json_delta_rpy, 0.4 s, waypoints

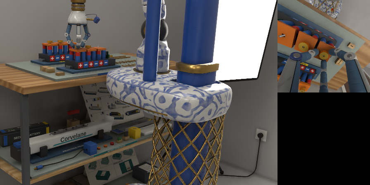R 382 145 989, 0 0 -100, 5 100 0, 32, tips 0 -24 146, 21 12 146, -21 12 147. Base. Camera -907 1133 1186, 65 -72 -24, -73 -68 5

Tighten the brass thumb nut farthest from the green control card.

{"arm": {"position": {"x": 0.2, "y": 0.3, "z": 0.2}, "rotation": {"roll": 0.0, "pitch": 0.1, "yaw": 51.8}, "grip": 0.17, "thumb": {"thumb_x": 0.0, "thumb_y": 4.2, "thumb_z": 0.0}, "index": {"index_x": -4.1, "index_y": -2.1, "index_z": 0.0}, "middle": {"middle_x": 4.1, "middle_y": -2.1, "middle_z": 0.0}}, "base": {"forward": 0.0, "left": 0.1, "turn_left": 0.0}}
